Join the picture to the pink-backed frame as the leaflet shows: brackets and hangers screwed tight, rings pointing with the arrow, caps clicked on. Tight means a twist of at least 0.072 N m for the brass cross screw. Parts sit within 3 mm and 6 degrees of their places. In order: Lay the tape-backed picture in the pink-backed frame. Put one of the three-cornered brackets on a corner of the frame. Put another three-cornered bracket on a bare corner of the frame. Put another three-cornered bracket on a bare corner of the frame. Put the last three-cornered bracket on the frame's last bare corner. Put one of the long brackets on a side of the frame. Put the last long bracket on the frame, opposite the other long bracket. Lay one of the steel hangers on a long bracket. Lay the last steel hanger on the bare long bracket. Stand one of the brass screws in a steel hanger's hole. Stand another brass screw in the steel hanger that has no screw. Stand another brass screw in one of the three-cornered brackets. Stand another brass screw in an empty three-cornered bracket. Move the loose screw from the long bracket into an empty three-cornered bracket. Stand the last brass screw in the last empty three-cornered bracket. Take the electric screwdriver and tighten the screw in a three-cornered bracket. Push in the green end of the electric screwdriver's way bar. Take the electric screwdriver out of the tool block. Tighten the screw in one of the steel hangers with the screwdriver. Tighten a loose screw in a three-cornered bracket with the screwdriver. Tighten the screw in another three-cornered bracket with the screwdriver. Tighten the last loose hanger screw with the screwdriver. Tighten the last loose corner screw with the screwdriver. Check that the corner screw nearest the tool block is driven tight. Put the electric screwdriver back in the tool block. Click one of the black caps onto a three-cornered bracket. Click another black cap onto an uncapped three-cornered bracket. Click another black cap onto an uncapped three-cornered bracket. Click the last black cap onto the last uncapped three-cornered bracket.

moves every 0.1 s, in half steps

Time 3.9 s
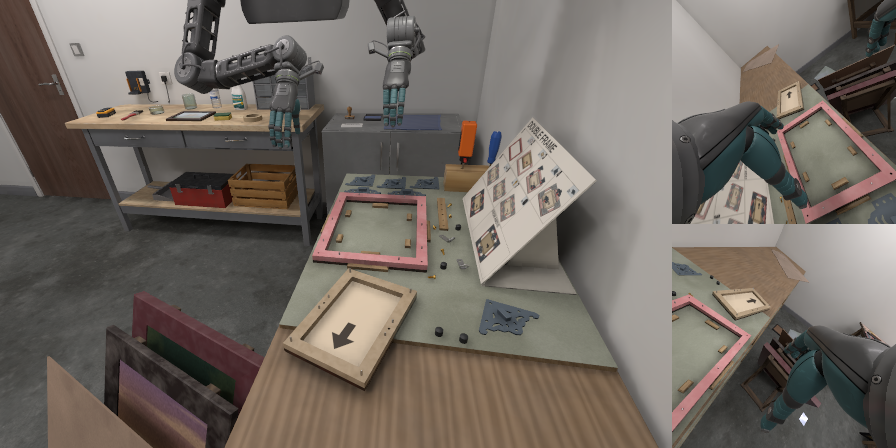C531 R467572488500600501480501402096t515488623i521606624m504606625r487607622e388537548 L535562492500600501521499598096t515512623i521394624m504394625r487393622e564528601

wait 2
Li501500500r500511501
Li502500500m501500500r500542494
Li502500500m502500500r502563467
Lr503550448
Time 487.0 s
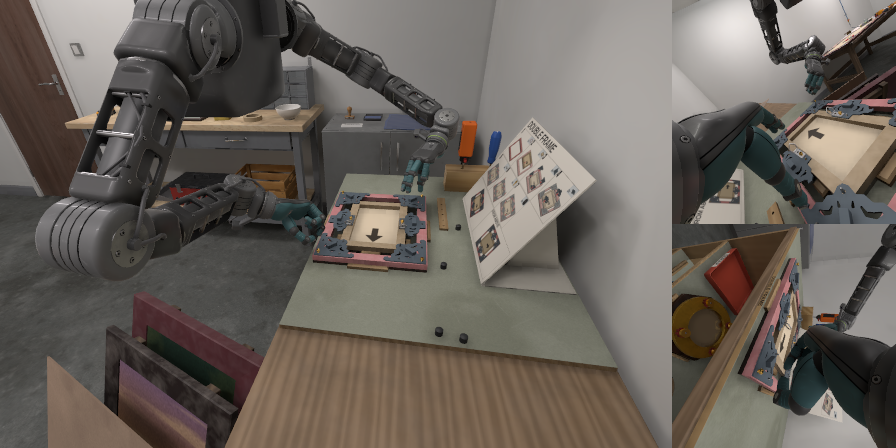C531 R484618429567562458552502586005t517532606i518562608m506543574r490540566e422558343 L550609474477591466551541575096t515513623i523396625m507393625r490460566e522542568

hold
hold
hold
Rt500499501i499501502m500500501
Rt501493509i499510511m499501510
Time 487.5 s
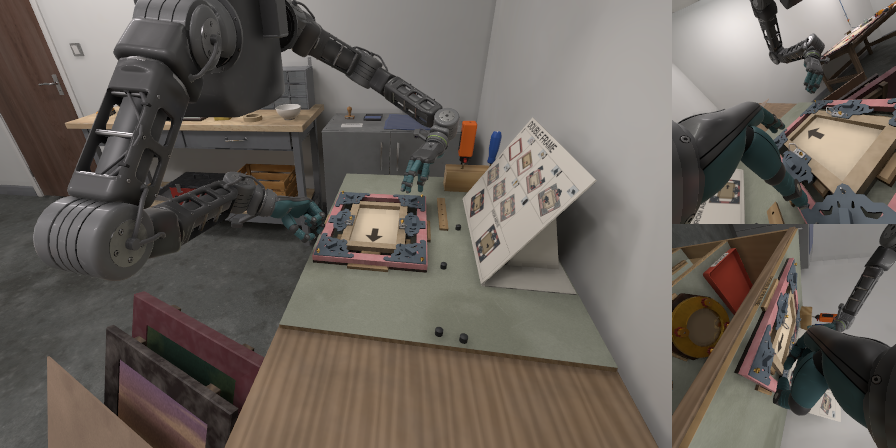C531 R484617429567562458552502585007t517531607i518563610m506543575r490540566e422558343 L550609474477591466551541575096t515513623i523396625m507393625r490460566e522542568

Rt501477517i499525517m498514535
Rt499464516i502535513m498537547
Rt498466507i505530504m499557537
Rt497478499i506514499m502543515
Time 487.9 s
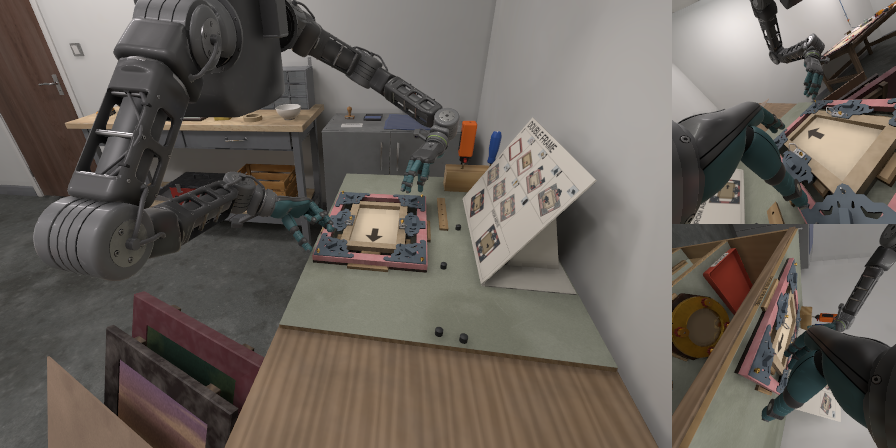C531 R484617429567562458552502585086t517494625i520602625m504588626r490540566e422558343 L550609474477591466551541575096t515513623i523396625m507393625r490460566e522542568

Ri505507499m502526502
Rm502512499
hold
hold
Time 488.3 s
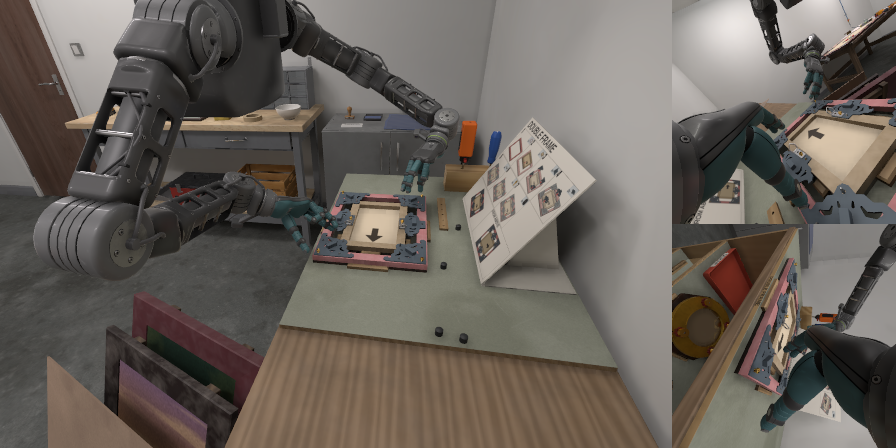C531 R484617429567562458552502585096t515488623i524606624m507606625r490540566e422558343 L550609474477591466551541575096t515513623i523396625m507393625r490460566e522542568

hold
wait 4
L501478513503494499500
L501452527505486496500
R501500503 L503434548508478496500e470446569
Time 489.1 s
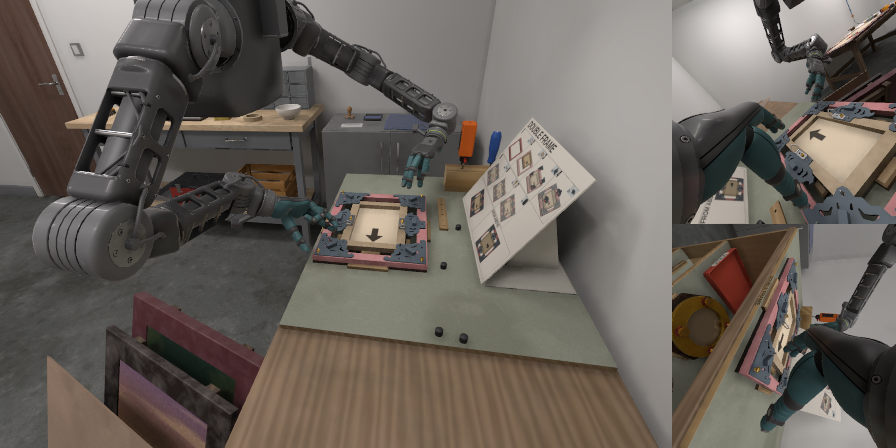C531 R484617428567562458552502585096t515488623i524606624m507606625r490540566e422558343 L550604476479592467548539579096t515513623i523396625m507393625r490460566e520539572

L502432562511472495500e460436577
L502434572513466495500e447432578
L502438576513464495500e439432572
L504442580512464496500
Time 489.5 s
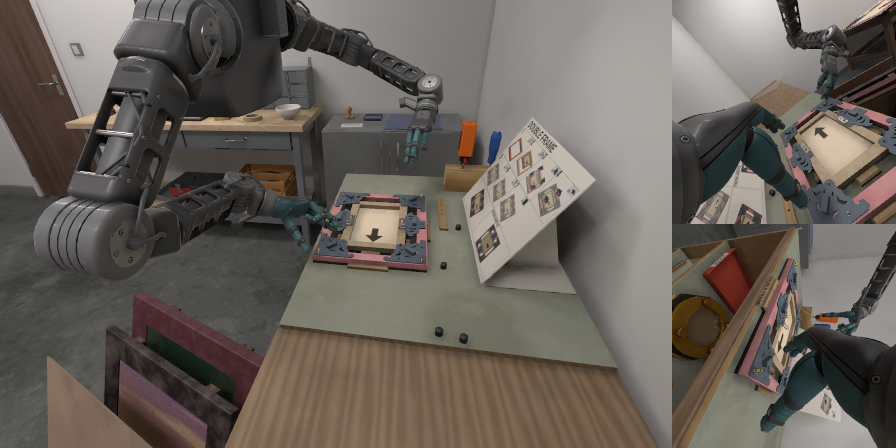C531 R484617429567562458552501586096t515488623i524606624m507606625r490540566e422558343 L551591491490596472530530591096t515513623i524396625m507393625r490460566e510525588

L504446580514464497500
L505448581514464497500
L504450583513466499500
L506452584514466500500
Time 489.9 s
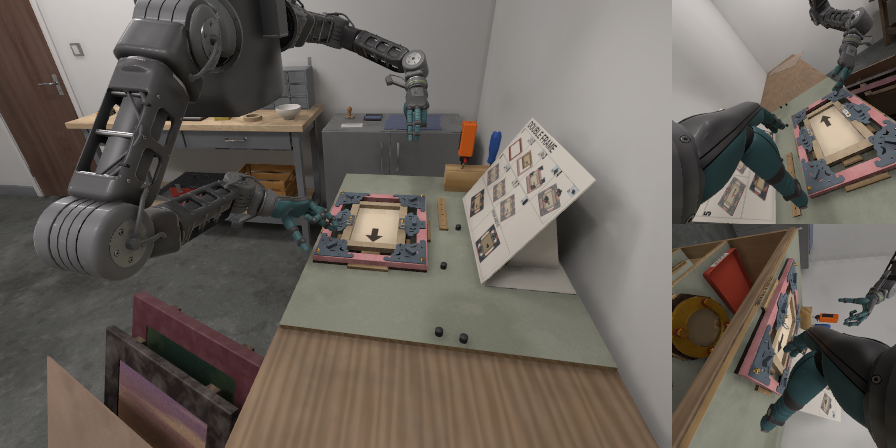C531 R484617429567562458552501586096t515488623i524606624m507606625r490540566e422558343 L552580508498598480506520598096t515513623i524396625m507393625r490460566e495512599

L506454584516464501500
L506454584515464503500
L506454587513464502500
L506456587513466502500
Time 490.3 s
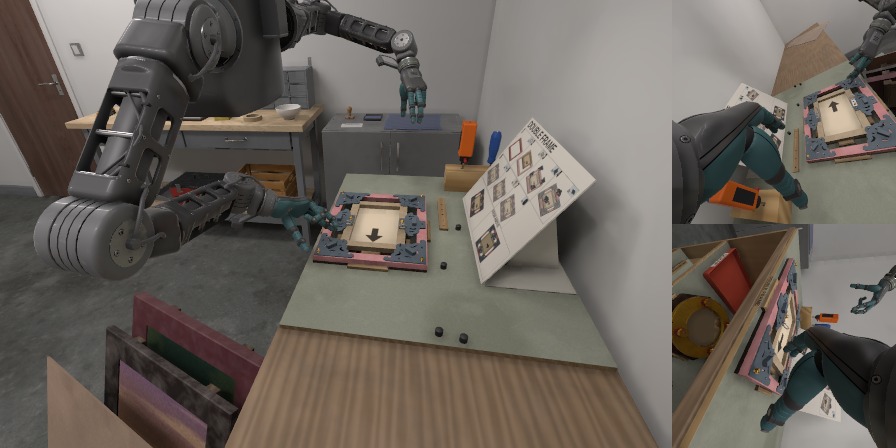C531 R484617429567562458552501585096t515488623i524606624m507606625r490540566e422558343 L554570526501600491480509598096t515513623i524396625m507393625r490460566e480502603

L508458585514468505500
L507464575511474505500
L506470562508480503500e462486503
Re507502500 L501482537504490501500
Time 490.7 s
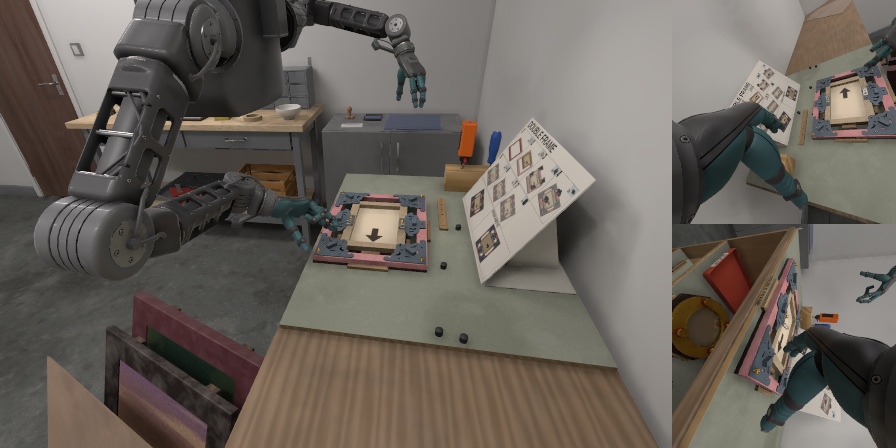C531 R484617429567562458552501585096t515488623i524606624m507606625r490540566e422558343 L555563542500600499462501592096t515513623i524396625m507393625r490460566e470496604

hold
L500500500502500501500
hold
hold
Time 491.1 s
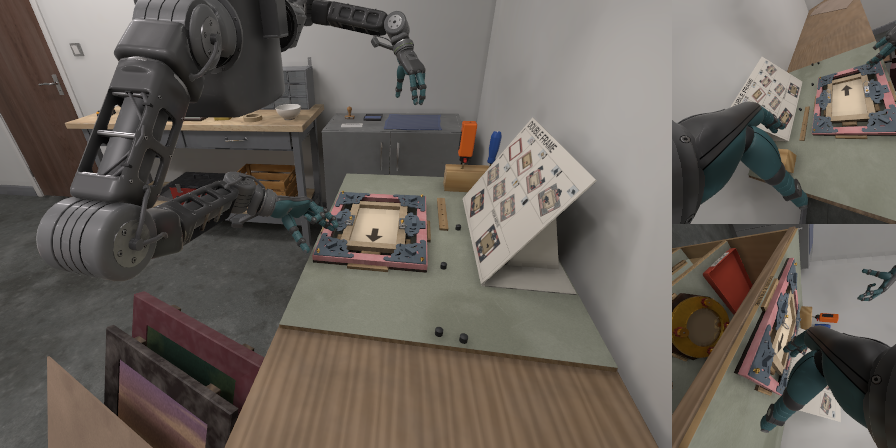C531 R484617429567562458552502585096t515488623i524606624m507606625r490540566e422558343 L555562544499600500460500592096t515513623i524396625m507393625r490460566e469496604

hold
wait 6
R500496500 L500496500
R500484500e500484500 L500484500e500482500
R500470500e500468500 L500470500e500466500
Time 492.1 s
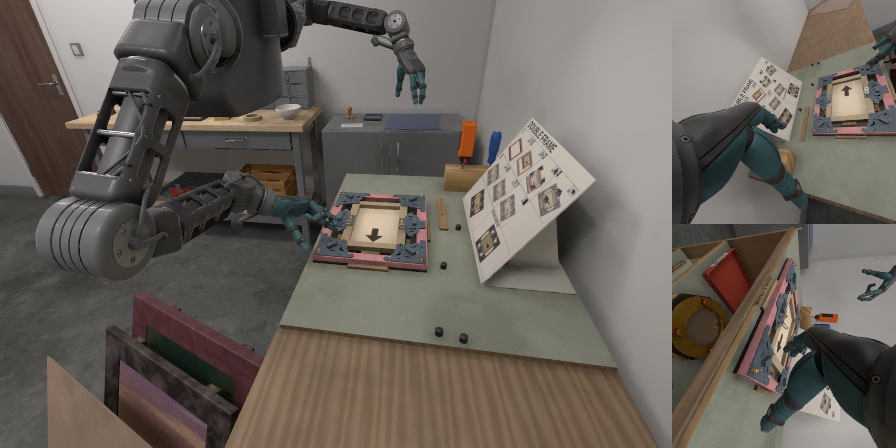C531 R484616429567562458552502585096t515488623i524606624m507606625r490540566e422557343 L555560544499600500460500592096t515513623i524396625m507393625r490460566e469495604

R500458500e500458500 L502458501e500454500
R500450500e498458499 L500450500e498458499
R500450500e498458499 L500450500e497460501
R500456500e500458500 L500456500e500460500
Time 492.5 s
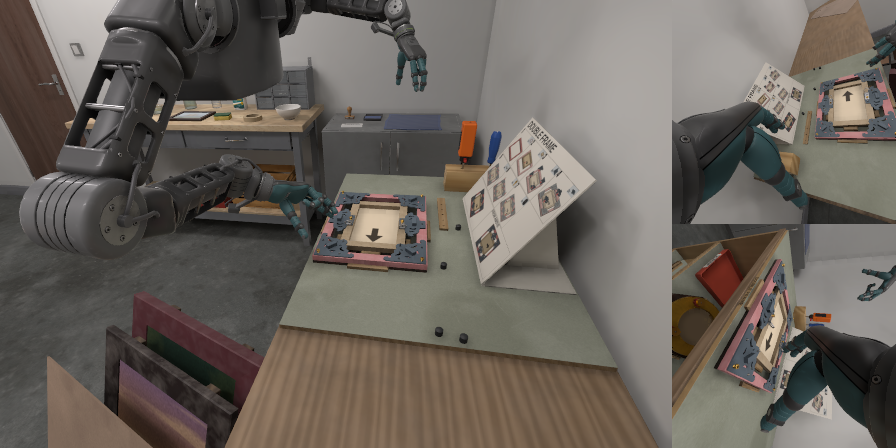C531 R484606429567562458552502585096t515488623i524606624m507606625r490540566e422549343 L555550544499600500460500592096t515513623i524396625m507393625r490460566e469486604

R500460500e502458501 L500460500e500458500
R500458500e502458501 L500458500e500456500
R500456500e500458500 L500458500e500458500
R500456500e500458500 L500458500e500458500
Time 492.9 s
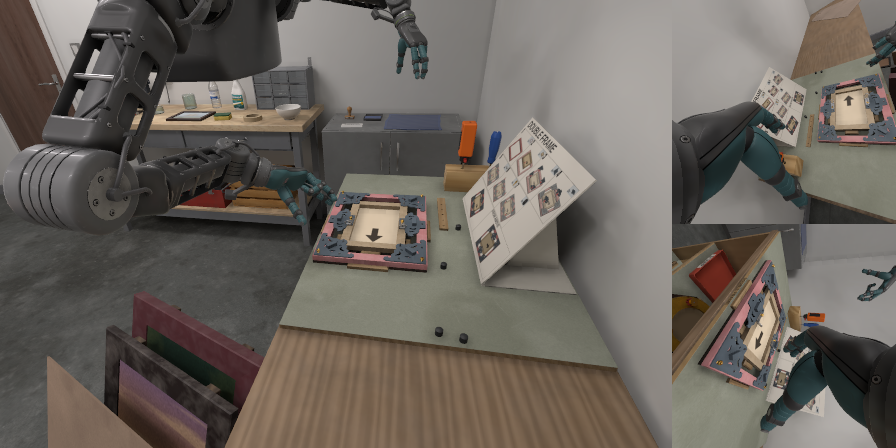C531 R484597429567562458552502585096t515488623i524606624m507606625r490540566e422540342 L555542544499600500460500592096t515513623i524396625m507393625r490460566e469477604

R500458500e500458500 L500458500e500458500
R500460500e499458502 L500458500e500458500
R500460500e499458502 L500458500e500458500
R500460500e500458500 L500460500e500458500
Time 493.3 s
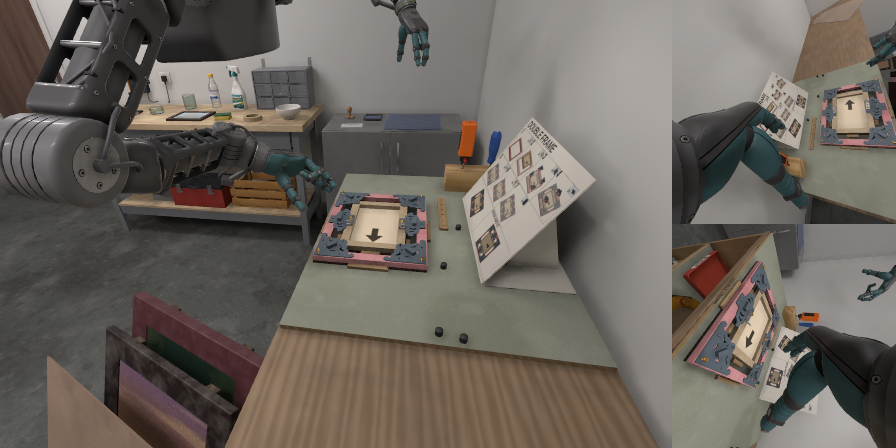C531 R484588429567562458552502585096t515488623i524606624m507606625r490540566e422531343 L555533544499600500460500592096t515513623i524396625m507393625r490460566e469469604

R500458500e502458501 L500460500e500458500
R500460500e502458501 L500460500e500458500
R500468500e501460503 L500468500e503458499
R500482500e501472503 L500482500e503470499
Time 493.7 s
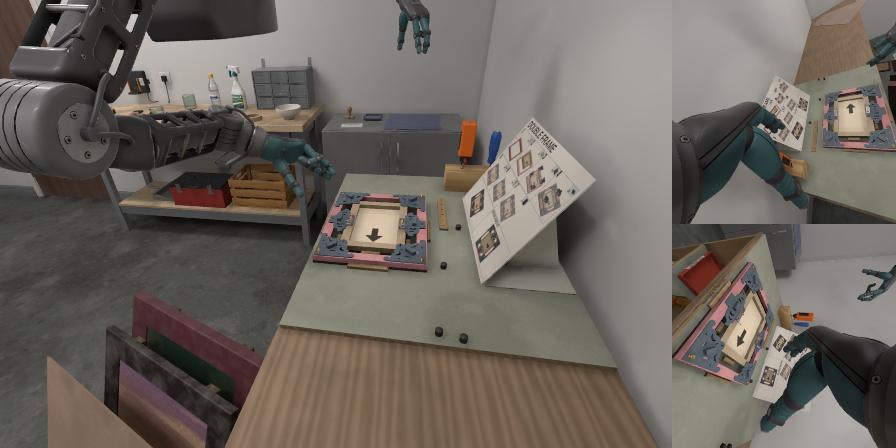C531 R484580429567562458552502585096t515488623i524606624m507606625r490540566e422522343 L555525544499600500460500592096t515513623i524396625m507393625r490460566e469460604

L500494500
hold
R500498500
hold
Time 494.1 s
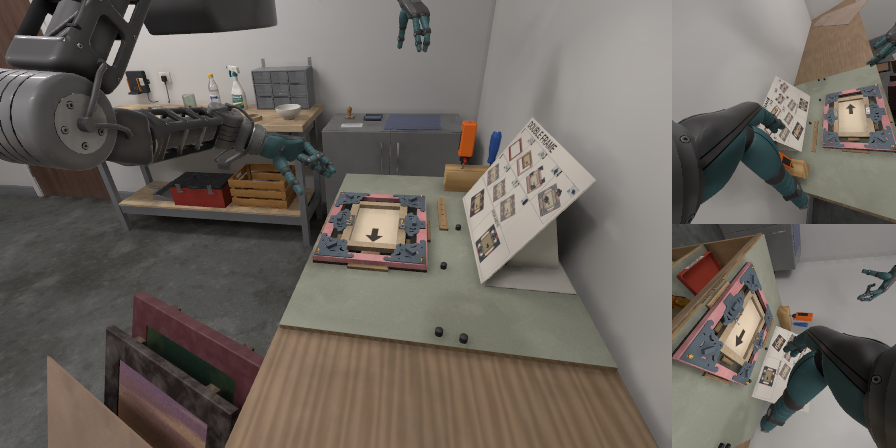C531 R484580429567562458552502585096t515488623i524606624m507606625r490540566e422521343 L555524544499600500460500592096t515513623i524396625m507393625r490460566e470458604

hold
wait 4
B500501500
B500507500
B500519500
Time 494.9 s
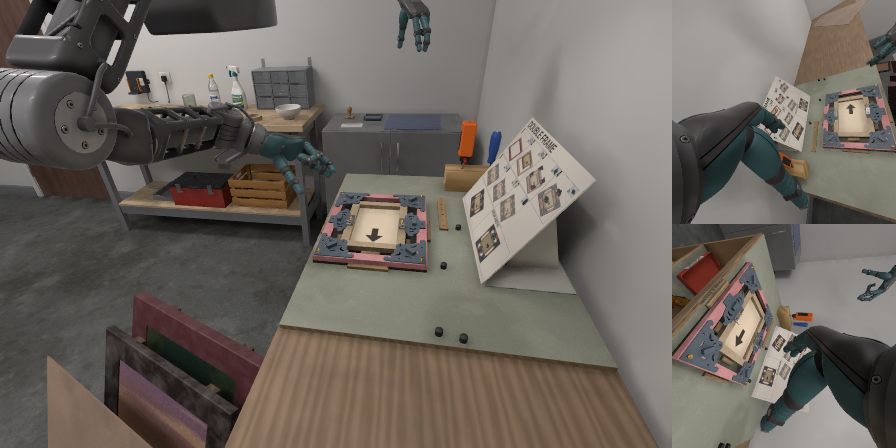C531 R484579429567562458552502585096t515488623i524606624m507606625r490540566e423521344 L555524544499600500460500592096t515513623i524396625m507393625r490460566e470458605

B500533500
B500545500
B501555499
B501562499
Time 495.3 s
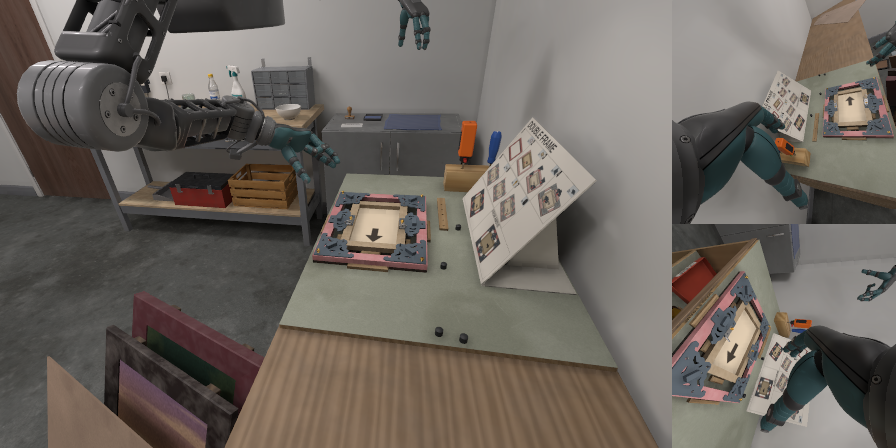C531 R488579446567562458552502585096t515488623i524606624m507606625r490540566e426521360 L559524561499600500460500592096t515513623i524396625m507393625r490460566e473458622

B500565499
B500565500
B500561500
B500555500
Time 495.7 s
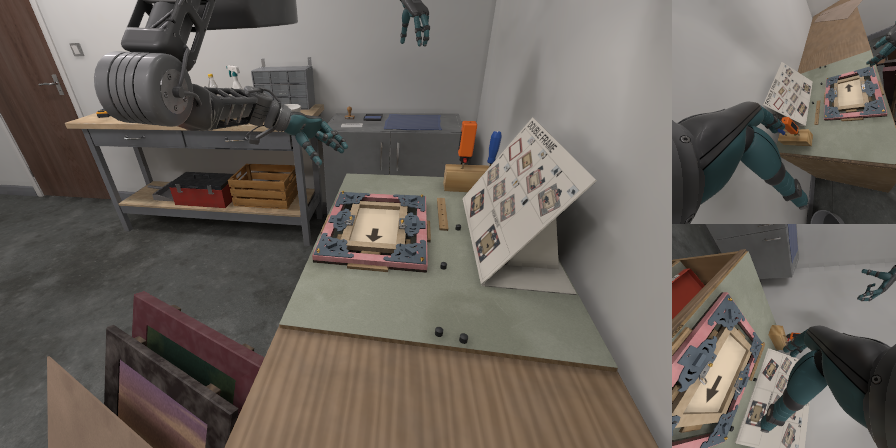C531 R493579473567562458552501585096t515488623i524606624m507606625r490540566e431521387 L565524587499600500460500592096t515513623i524396625m507393625r490460566e479458648

B500546499
B500534499
B500520500
hold
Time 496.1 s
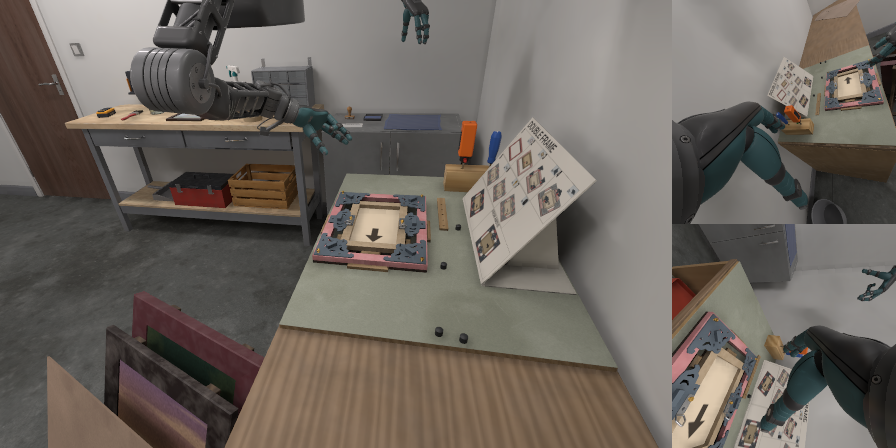C531 R496580488567562458552501585096t515488623i524606624m507607625r490540566e434521402 L568524602499600500461500592096t515513623i524396625m507393625r490460566e482458663

hold
hold
hold
hold
